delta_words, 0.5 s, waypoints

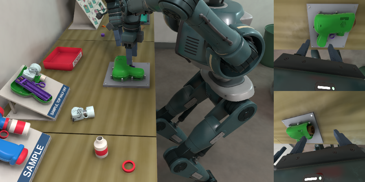R -81 475 1030, 16 95 -28, 10 27 96, 93. L -21 458 842, 0 100 0, 27 0 96, 62. Base. Camera 579, 0 60 80, 100 0 0

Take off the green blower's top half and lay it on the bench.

R right 8 down 53 near 2 tipaway 0 L right 20 down 68 away 11 tipaway 0
